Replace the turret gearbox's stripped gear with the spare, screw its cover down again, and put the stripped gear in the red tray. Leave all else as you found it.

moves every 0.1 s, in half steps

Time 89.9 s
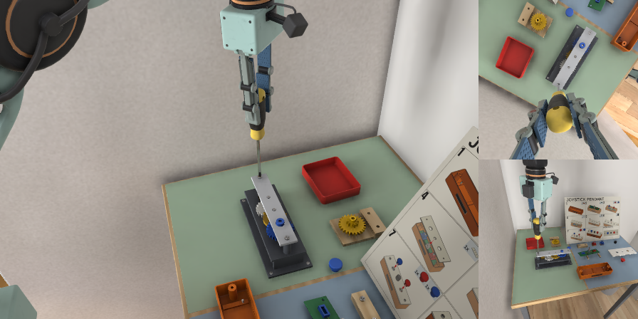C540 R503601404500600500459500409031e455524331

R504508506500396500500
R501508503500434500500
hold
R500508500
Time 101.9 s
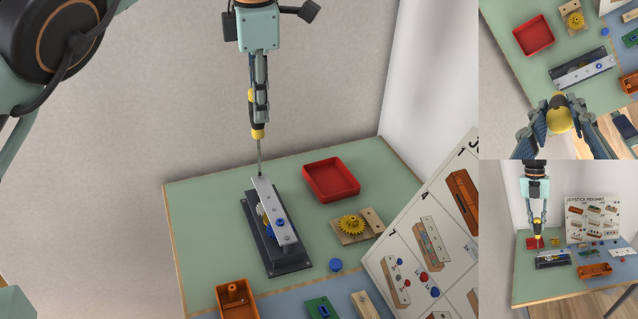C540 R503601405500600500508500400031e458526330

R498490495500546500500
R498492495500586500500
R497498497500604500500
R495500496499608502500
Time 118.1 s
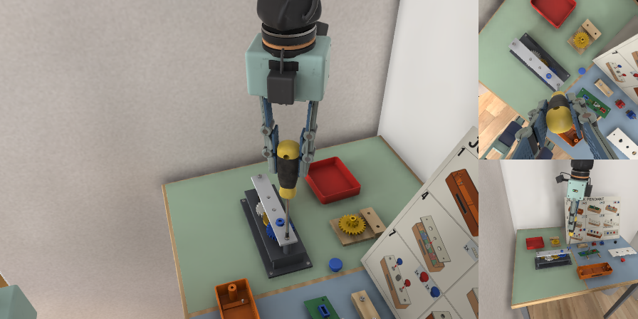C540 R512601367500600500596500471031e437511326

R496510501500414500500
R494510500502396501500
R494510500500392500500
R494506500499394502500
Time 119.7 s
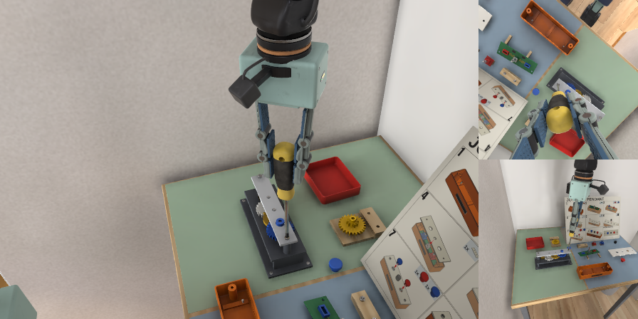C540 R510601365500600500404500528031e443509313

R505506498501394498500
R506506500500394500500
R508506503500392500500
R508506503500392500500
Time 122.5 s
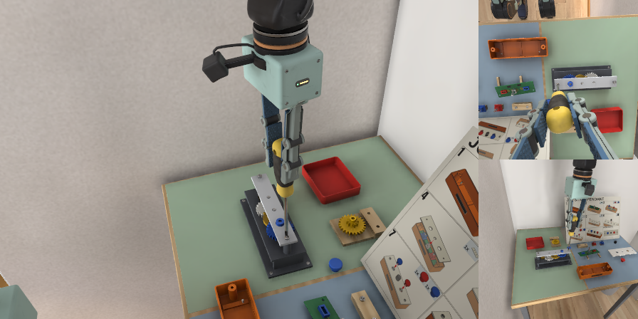C540 R510600366500600500465500594031e440509316

R502500507500610500500
R502500505500610500500
R505500504502610501500
R505500504502610501500
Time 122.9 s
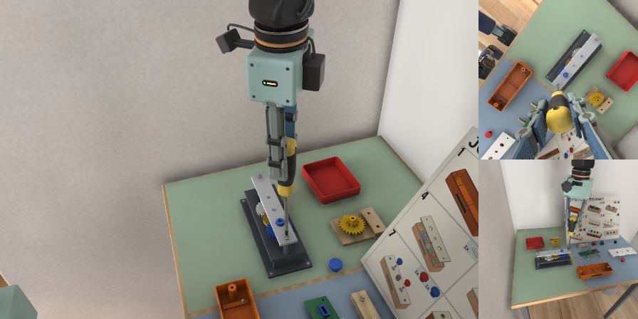C540 R510600367500600500546500589031e439509320

R505500504500610500500
R506498502500608500500
R506500500500608500500
R507500498499610502500
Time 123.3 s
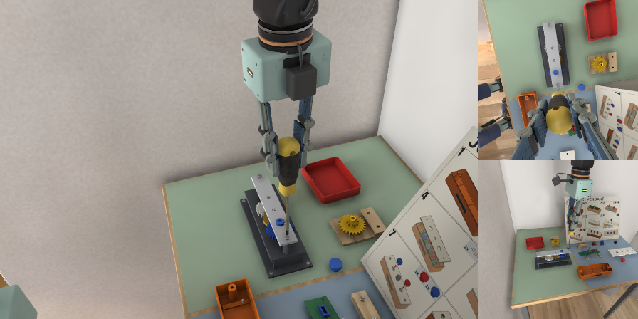C540 R511600368500600500596500526031e438510323

R505500498499610502500
R505502498500600500500
R503510499500562500500
R501516498500514500500
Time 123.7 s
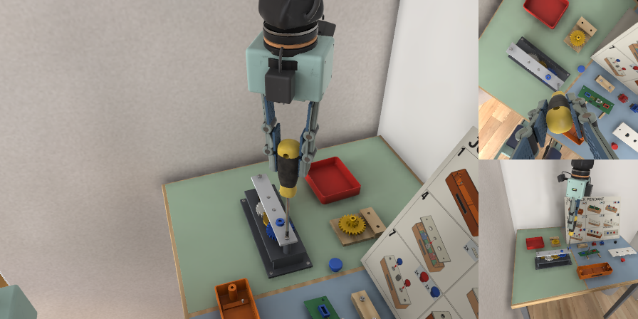C540 R513601367500600500591500459031e437511326

R497512501500458500500
R495510502500414500500
R495510502500392500500
R494510500500388500500
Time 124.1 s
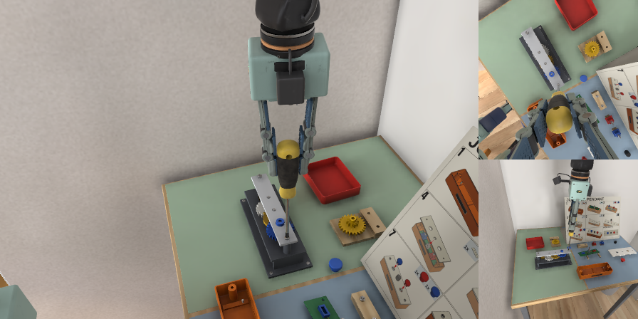C540 R512601368500600500600500510031e438511324

R494510500500386500500
R494510500500388500500
R496510499500388500500
R497510497500390500500
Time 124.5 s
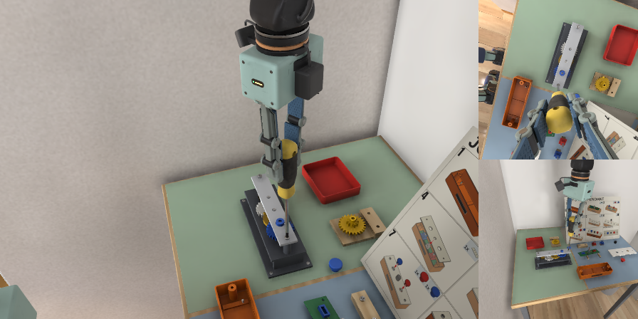C540 R510601367500600500560500580031e439510321

R498510495500388500500
R498510495500386500500
R498510493500386500500
R500510494500388500500
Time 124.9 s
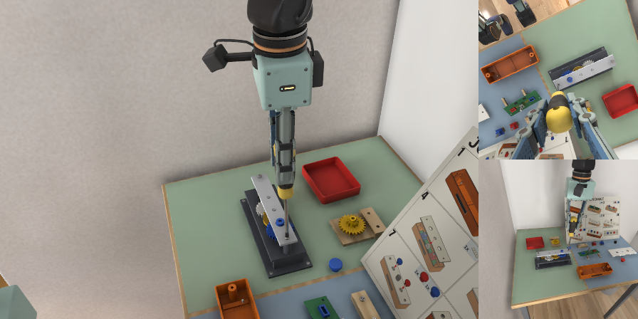C540 R509601366500600500481500598031e440509317

R502510494500388500500
R504510495500388500500
R504510495500386500500
R506510496500388500500
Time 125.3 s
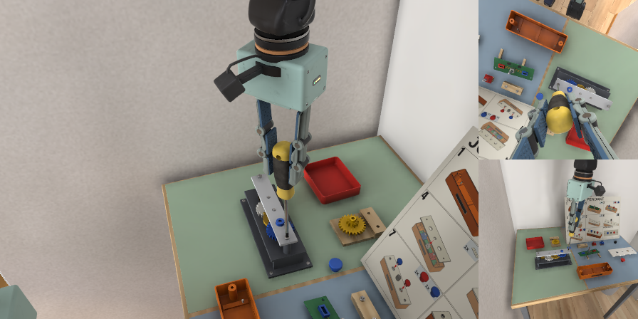C540 R510601365500600500420500560031e442509313

R508508496500388500500
R507508498500390500500
R506508500501390498500
R508508503501386498500
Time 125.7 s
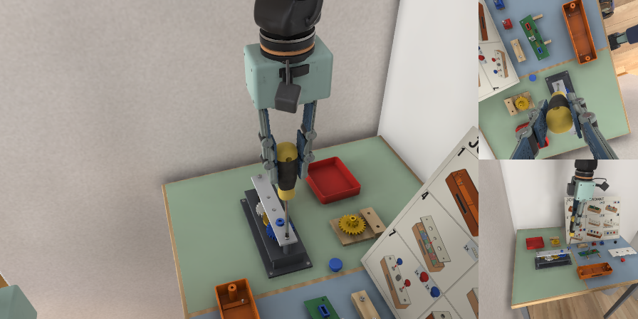C540 R511601364500600500404500472031e445510311

R507508505501388498500
R507508505501388498500
R506508506501388498500
R504508506501396498500
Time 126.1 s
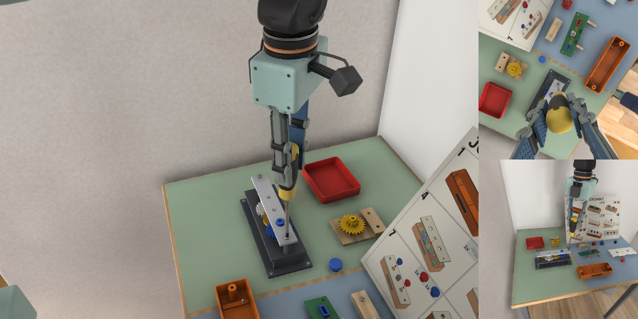C540 R512601365500600499457499410031e449512308

R503508503501434498500
hold
hold
hold
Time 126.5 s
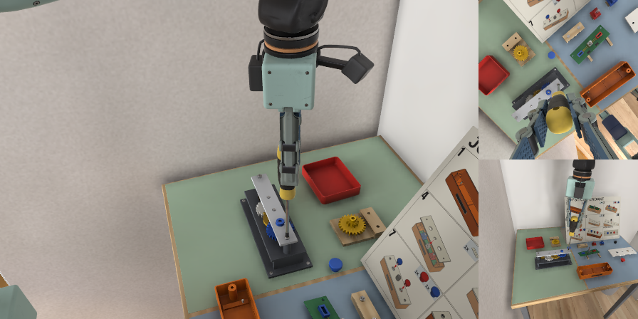C540 R513601365500600499483499401031e450512307

R500498500
R498490499500506500500
R497490497502544501500
R498494495502586501500
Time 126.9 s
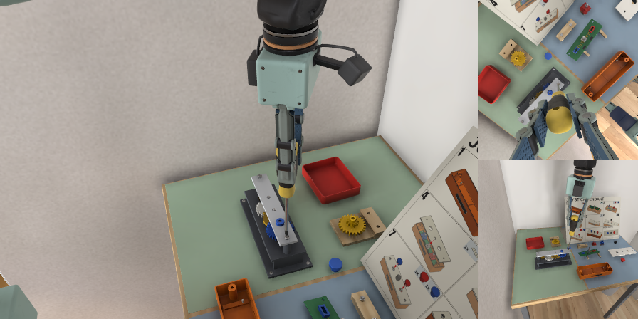C540 R512600365500600500461500408031e449511307

R497498497500604500500
R494500498500610500500
R494500500500610500500
R494500500499608502500
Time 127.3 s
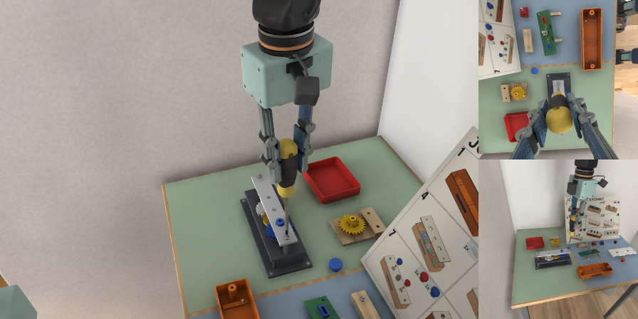C540 R511600365500600500406500466031e445510310

R496500501499608502500
R496500501500610500500
R495498502500610500500
R494500504500608500500
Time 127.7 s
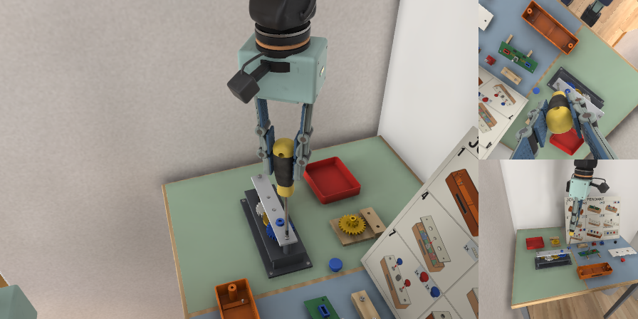C540 R510600365500600500407500538031e442509313

R496500505502608501500
R498500506502610501500
R501500504499610502500
R501500504499610502500
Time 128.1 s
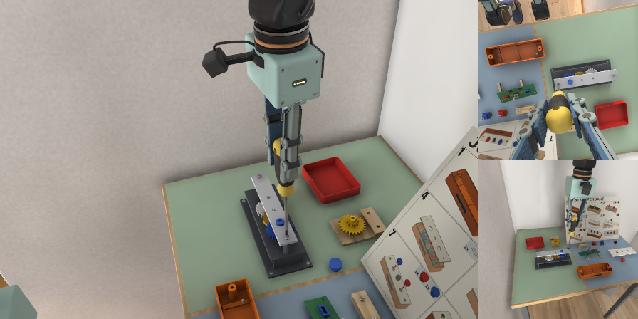C540 R510600366500600500475500597031e440509316

R501500504500608500500
R501498504500610500500
R502500505500610500500
R504500506502608501500
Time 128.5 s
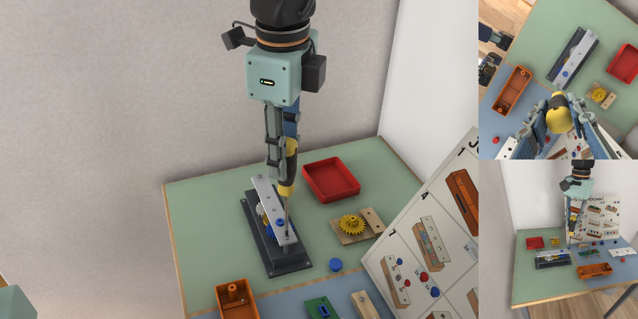C540 R510600367500600500555500584031e439510319

R505500504500610500500
R506500502500610500500
R506500500500608500500
R505500498500610500500
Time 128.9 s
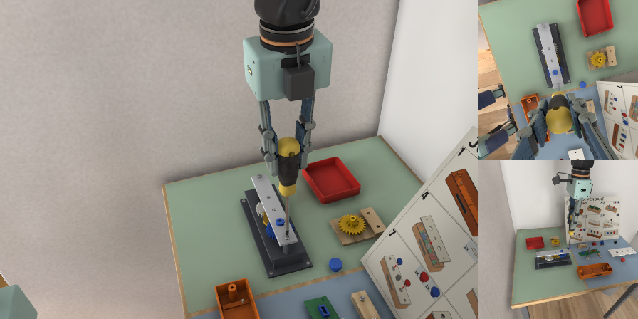C540 R512600367500600500599500516031e438510323

R505500498500610500500
R504502499500602500500
R503510499500564500500
R500516500500514500500
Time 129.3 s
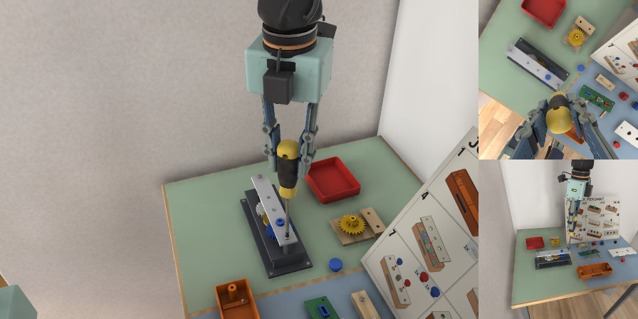C540 R512601367500600500591500458031e437511325

R497512501500456500500
R495512502500412500500
R495512502500392500500
R496510501500388500500
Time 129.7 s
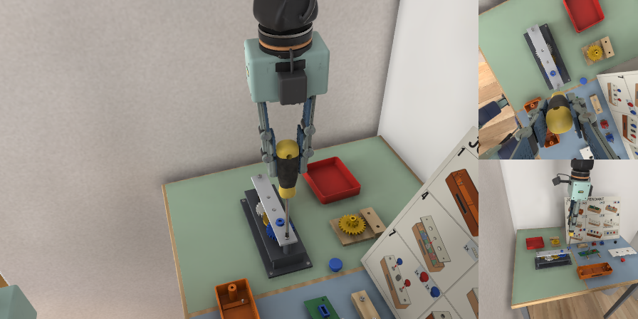C540 R511601368501600500598499520031e438510323

R496510499500388500500
R496510499500388500500
R495510496500388500500
R497510497500388500500
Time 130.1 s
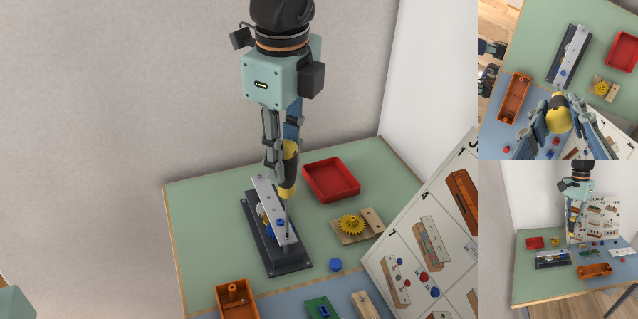C540 R510601367500600500551500586031e439510320

R498510495500388500500
R498510495500388500500
R499510496500386500500
R499508496500390500500
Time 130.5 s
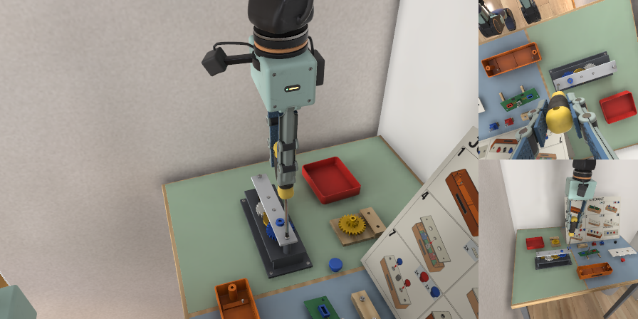C540 R510601366500600500471500596031e440509316

R502508494500388500500
R502508494501386498500
R504508495500386500500
R506508496500390500500
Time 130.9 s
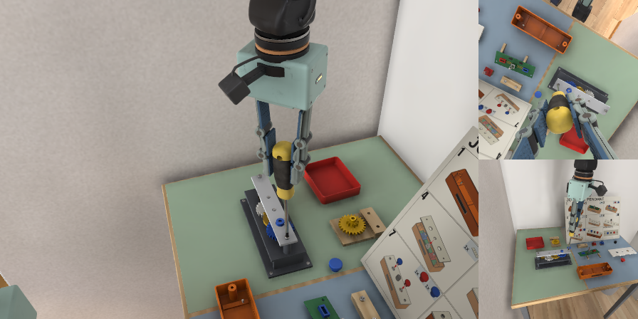C540 R510601365500600500410500543031e442509313

R508508496500388500500
R507508498501388498500
R508508501501388498500
R508508503501388498500
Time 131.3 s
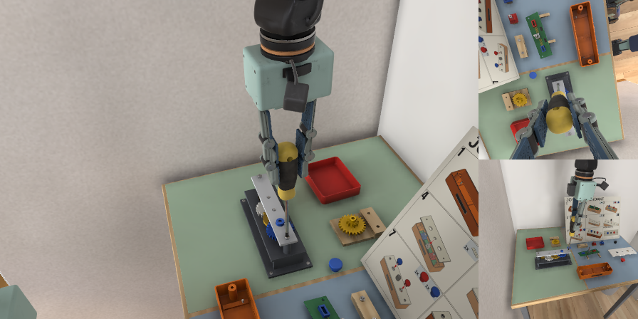C540 R511601364500600500407500462031e445510310

R507508505501388498500
R507508505501386498500
R506508506501388498500
R504508506501396498500
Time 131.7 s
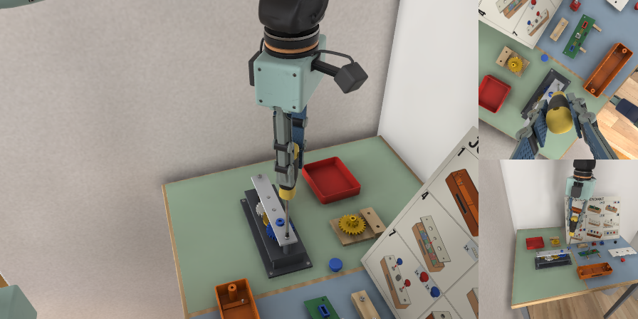C540 R513601365500600499466499406031e449512308

R502508505501434498500
hold
hold
R502508501
R502506501
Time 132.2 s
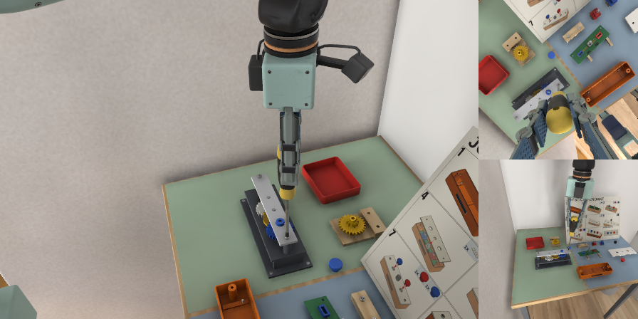C540 R513601366500600499484499401031e450512307

R500498500
R499490497502506501500
R497490497502544501500
R497494497500586500500
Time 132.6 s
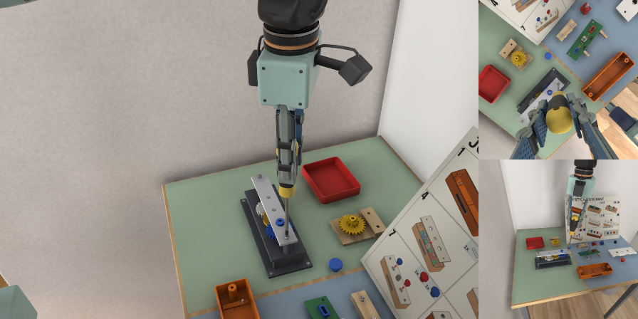C540 R512600365500600501461500408031e449511307

R494500498500606500500
R494500498500610500500
R494498498499608502500
R494498500499608502500
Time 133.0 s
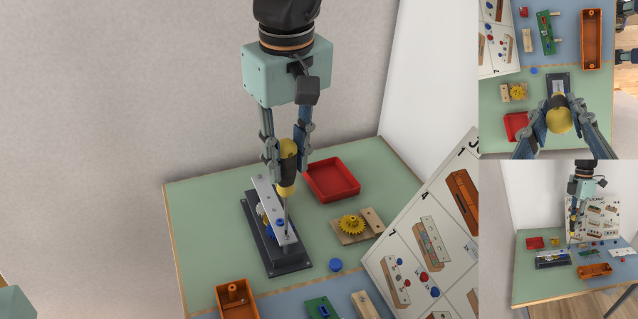C540 R511600365500600500406500467031e445510310

R496500501500608500500
R495500502500608500500
R495500502500610500500
R497500503499610502500
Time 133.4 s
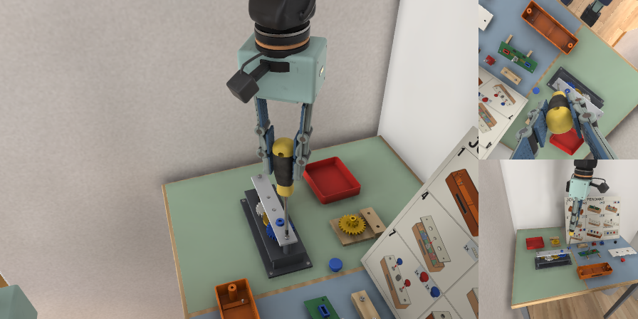C540 R510600365500600500412500547031e442509312

R497500503501608503500
R498500506502610501500
R498500506500608500500
R500500506500608500500
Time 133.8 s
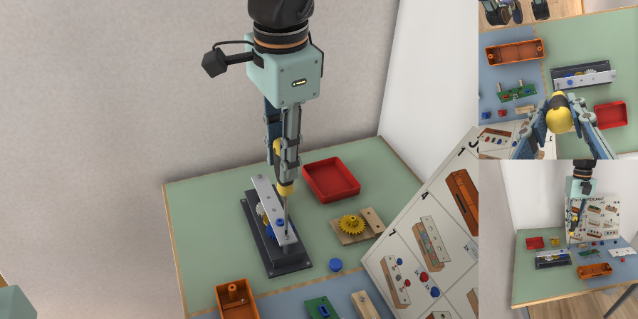C540 R510600366500600500475500597031e440509315

R502500505500610500500
R502500505500610500500
R502500505500610500500
R505500504500608500500
